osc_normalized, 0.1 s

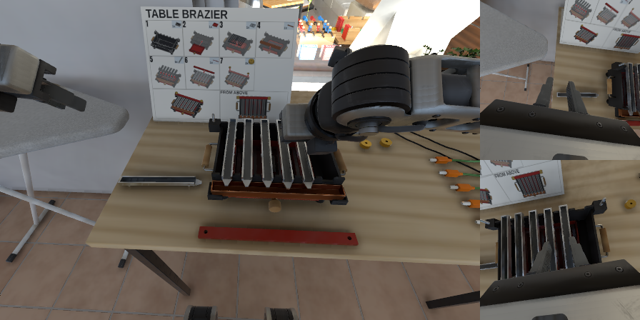R 418 -109 134, 57 3 -82, 6 -100 0, 36. L 414 301 210, 57 -8 -82, -15 -99 0, 28. Base. Head 1 49. Camera 118 2 407, 66 1 -75, 2 -100 0

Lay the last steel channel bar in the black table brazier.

[-0.006, 0.085, 0.018, 0.000, 0.009, 0.109, 0.35, -0.002, 0.000, 0.004, -0.012, 0.002, -0.056, 0.50, 0.000, 0.000, 0.000, 0.000, 0.000]
